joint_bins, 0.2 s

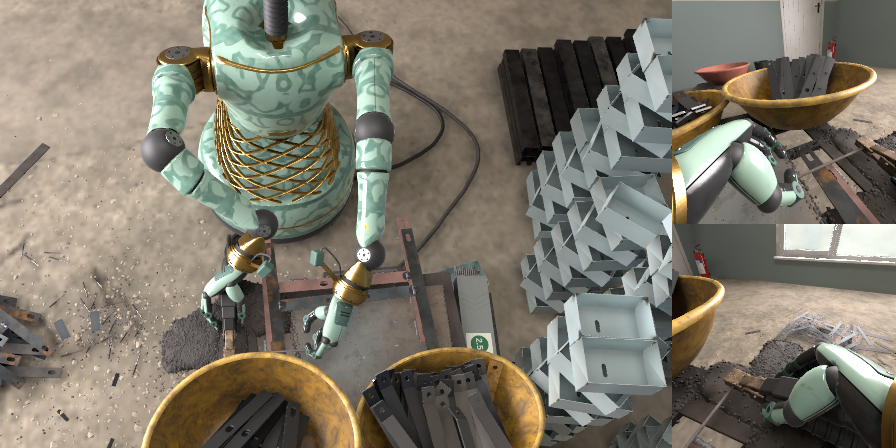R joints 109 13 49 90 68 80 10, 513 -155 25, 65 7 -76, -4 -99 -12, 26, tips 13 17 105, 18 56 106, 4 57 106. L joints 108 -11 2 48 -114 27 150, 575 -19 47, -3 -62 -78, -100 4 0, 9, tips 14 -24 90, 15 -54 92, 5 -37 62. Torso joints 103. Camera 957 -97 1184, -47 13 -87, 17 98 6

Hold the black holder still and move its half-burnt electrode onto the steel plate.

128 132 124 143 110 126 155 34 129 138 127 128 126 127 128 129 128 120 118 115 113 122 129 148 27 128 128 128 128 128 128 128 128 128 128
